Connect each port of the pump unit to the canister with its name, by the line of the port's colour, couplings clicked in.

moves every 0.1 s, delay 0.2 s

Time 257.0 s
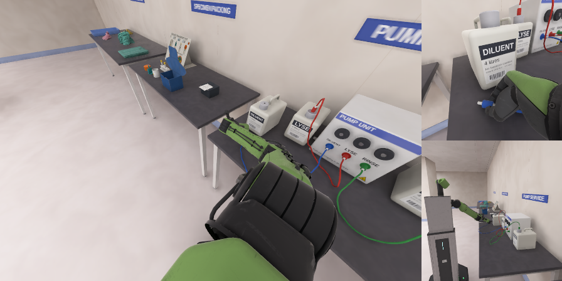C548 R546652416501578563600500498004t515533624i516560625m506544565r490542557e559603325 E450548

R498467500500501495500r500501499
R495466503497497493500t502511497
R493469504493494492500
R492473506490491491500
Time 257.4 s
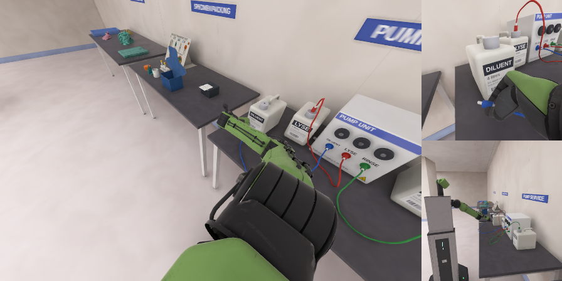C548 R546638417507577563600493497005t515532625i516560625m506545563r490543556e560599328 E450548

R491477507489489491500
R493478507488489491500
R495478506488490491500
R497479507488490491500
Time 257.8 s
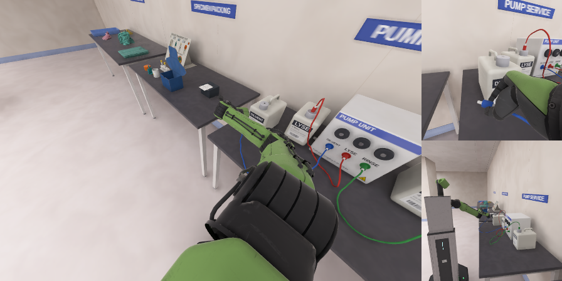C548 R542627419509585552597481513005t516532624i516560626m506545563r490543556e558595332 E450548

R499481507488489491500
R502481507487489491500
R504480506487490491500
R507478506488490491500
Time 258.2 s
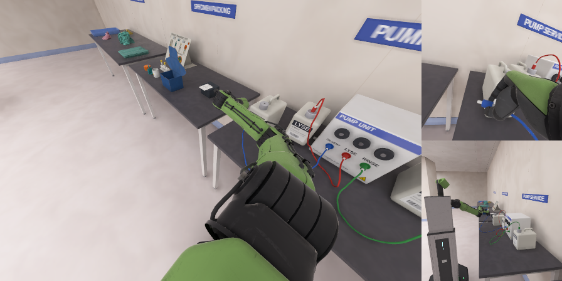C548 R541620421513591539592473530005t516532624i516560626m506545563r490543556e556592335 E450548

R509477506488490490500
R512477505487490490500
R515476504487491490500
R516475502488491489500
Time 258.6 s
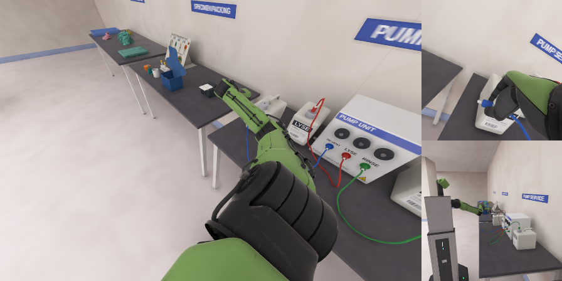C548 R545609424523595522580468551005t516532624i516560626m506545563r490543556e554586339 E450548

R518476500488492489500
R519477499487492489500
R520479499487492489500t500512496i501488496
R520482498487493489500
